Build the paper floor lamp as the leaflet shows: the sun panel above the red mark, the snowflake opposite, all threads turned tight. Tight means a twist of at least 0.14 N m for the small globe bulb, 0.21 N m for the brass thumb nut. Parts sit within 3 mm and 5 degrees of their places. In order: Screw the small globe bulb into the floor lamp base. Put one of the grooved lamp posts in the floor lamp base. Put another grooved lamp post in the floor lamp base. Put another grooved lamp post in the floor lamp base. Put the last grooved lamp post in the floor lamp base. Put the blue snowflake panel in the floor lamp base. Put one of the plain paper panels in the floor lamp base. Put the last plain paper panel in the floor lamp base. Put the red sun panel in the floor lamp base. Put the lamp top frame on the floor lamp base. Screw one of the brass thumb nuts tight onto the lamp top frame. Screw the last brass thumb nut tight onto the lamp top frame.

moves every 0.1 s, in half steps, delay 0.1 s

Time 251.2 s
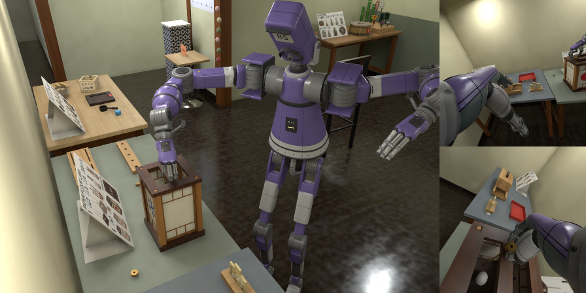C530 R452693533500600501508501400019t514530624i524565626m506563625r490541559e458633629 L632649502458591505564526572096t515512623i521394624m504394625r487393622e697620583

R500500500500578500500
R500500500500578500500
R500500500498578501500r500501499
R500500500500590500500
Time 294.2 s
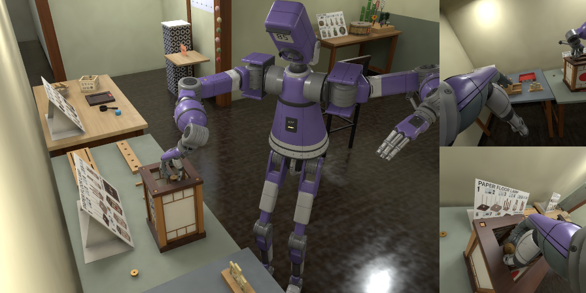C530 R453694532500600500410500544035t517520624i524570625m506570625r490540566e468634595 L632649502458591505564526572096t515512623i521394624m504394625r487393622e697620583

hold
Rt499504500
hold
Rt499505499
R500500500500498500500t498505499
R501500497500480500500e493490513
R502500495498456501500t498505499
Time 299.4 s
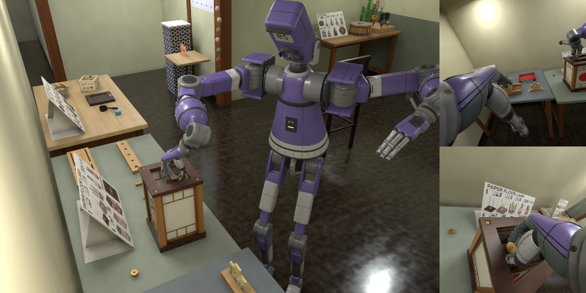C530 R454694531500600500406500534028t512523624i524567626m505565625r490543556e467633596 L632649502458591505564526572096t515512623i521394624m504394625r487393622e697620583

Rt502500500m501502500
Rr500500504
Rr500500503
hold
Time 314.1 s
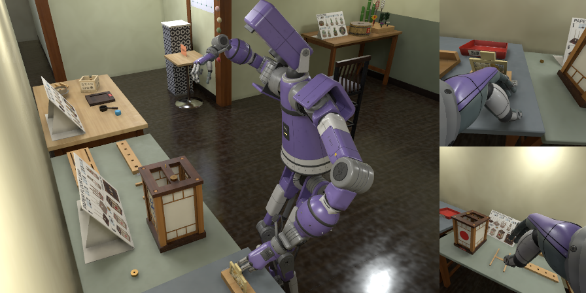C530 R477649665496591458417474451038t515520624i523573626m506573625r490540566e560649714 L520752482457579543570499571042t515483624i524423625m507428624r490460566e595652471

L512490501m499486503
L521478503t500496500i500504500m500499501
L525460505t500492499m500508498r500500499
L521444507t501482497i499508499m500517496r500500497
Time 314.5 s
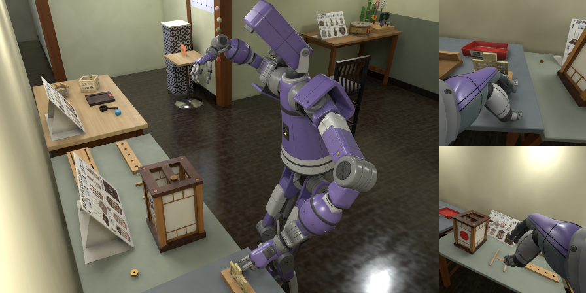C530 R477649665496591458417474451038t515520624i523573626m506573625r490540566e560649714 L522750482457579543570499571046t515481624i524425625m506416627r490460566e598650470

L513428507t500501500i500501500m500502499r500500501
L504420507t500502501i500502500m500503500r500500501
L498412505t500503501i500501500
L498418505t500503501i501500500m500500501
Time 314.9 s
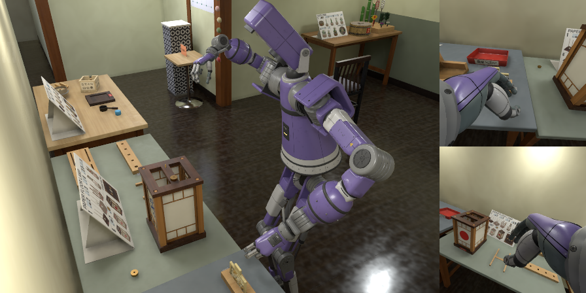C530 R477649665496591458417474451038t515520624i523573626m506573625r490540566e560649714 L525735483457579543570499571032t515475623i523429625m506427625r490460566e609640471

L500428504t500501500m500500501
L500450504t501488498i500506499m500506499r500500499
L499472503t500500501i500500501m500501500r500500501
Lt500496500i499502500m500503499r500500499
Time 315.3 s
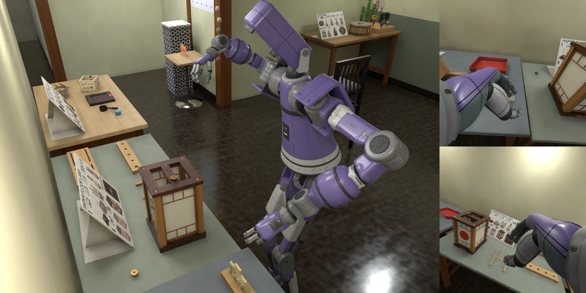C530 R477649665496591458417474451038t515520624i523573626m506573625r490540566e560649714 L525720484457579543570499571030t516475624i524430625m506429625r490460566e618632474

Lt499506502i500498501m500499501r500500501
Lt499503500
hold
hold
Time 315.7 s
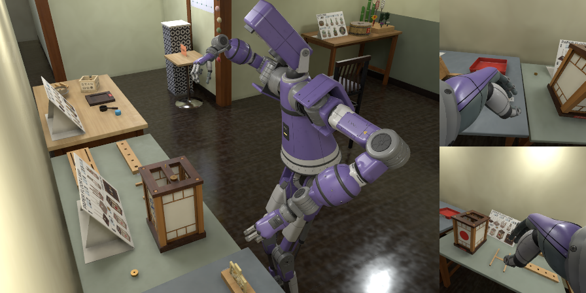C530 R477649665496591458417474451038t515520624i523573626m506573625r490540566e560649714 L525719484457579544570499571029t515475624i524431626m506430626r490460566e618632474

hold
L496500504500502500500
L491498513502506504500
L483494524504512504500
L478492536507516505500
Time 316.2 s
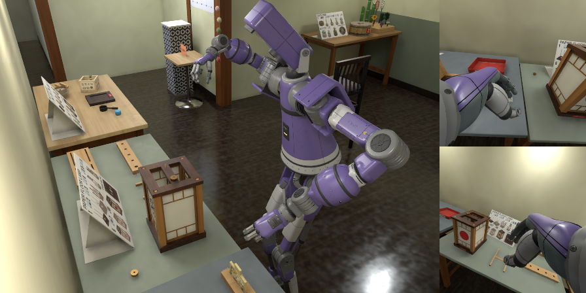C530 R477649665496591458417474451038t515520624i523573626m506573625r490540566e560649714 L524719486457578545572499570030t515475624i524431626m506430626r490460566e617632474

L475492548509520504500
L475492557512526505500
L477492565511530504500
L479494571511532499500
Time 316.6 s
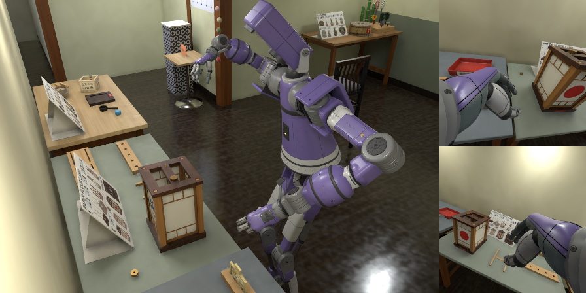C530 R477649665496591458417474451038t515520624i523573626m506573625r490540566e560649714 L519717497463573558583498556030t515475624i524431626m506430626r490460566e613636472

L485500577511534495500
L491506572507534492500
L496512564503534487500
L497518557496532484500e463524494
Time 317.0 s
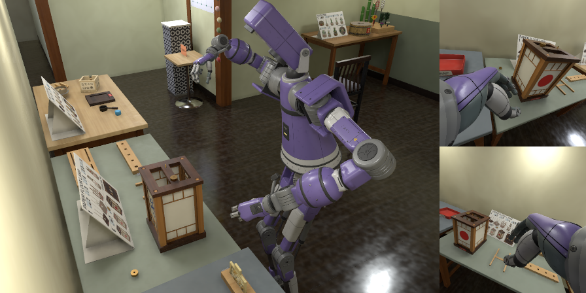C530 R477649665496591458417474451038t515520624i523573626m506573625r490540566e560649714 L517717512479570569593492536030t515475624i524431626m506430626r490460566e607639471

L496524547489526483500e464528495
L496532533486520480500
L488530517480516483500
L482530504475508486500
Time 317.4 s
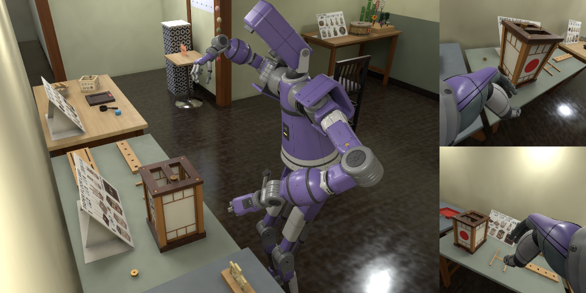C530 R477649665496591458417474451038t515520624i523573626m506573625r490540566e559649714 L517722522503575566597481517030t515475624i524431626m506430626r490460566e599644469

L472526494471500490500
L462520487469496495500
L457514481471490501500
L453506477473486504500
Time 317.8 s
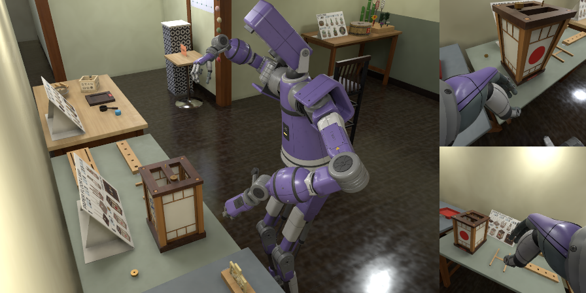C530 R477649665496591458417474451038t515520624i523573626m506573625r490540566e560649714 L511729520510587548595478521030t515475624i524431626m506430626r490460566e589650470

L450500476476484510500
L449494478478482513500
L454490480482482513500
L461486484486486512500
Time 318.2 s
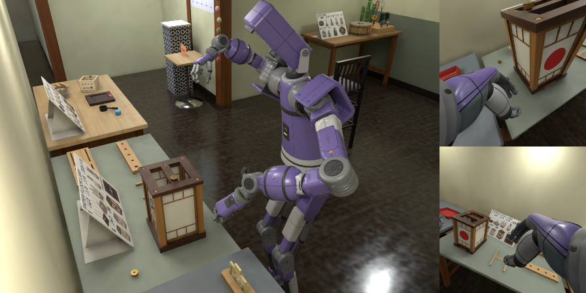C530 R477649665496591458417474451038t515520624i523573626m506573625r490540566e559649714 L501729515500594534593488534030t515475624i524431626m506430626r490460566e584653471

L467486487488488513500
L478490491492492511500
L487494497496496504500
L493498499499498503500
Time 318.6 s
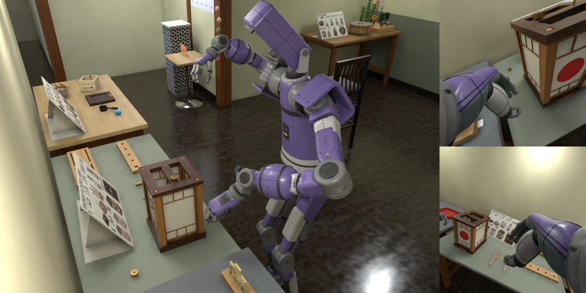C530 R477649665496591458417474451038t515520624i523573626m506573625r490540566e559649714 L493726512489596525590499543030t515475624i524431626m506430626r490460566e581656472

hold
L502500499
hold
L500502500t500499501i500501500m500502500
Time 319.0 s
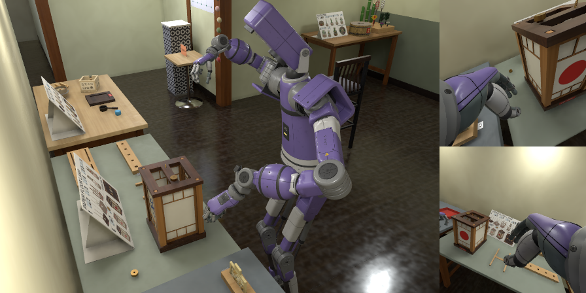C530 R477649665496591458417474451038t515520624i523573626m506573625r490540566e560649714 L493726512488596525590500543030t515475624i524431626m506430626r490460566e582656472

L490516503t500499501
L480536505t500498500i500503500m500503500
L470554506t500496499i500503499m500502499r500500499
L462568508t501489497i499506498m500505498r500500498
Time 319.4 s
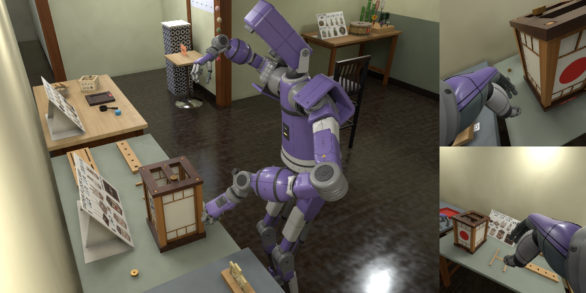C530 R477649665496591458417474451038t515520624i523573626m506573625r490540566e560649714 L489733513488596525590500543025t515473624i524434626m506433625r490460566e577661474

L457574508t500496500i500503500m500504500r500500499
L455576509t501490498i499505499m500505499r500500499
L455576509t500504501i500498501m500499501r500500501e452542537
L458576510497498499500t500501500i500501500m500501500
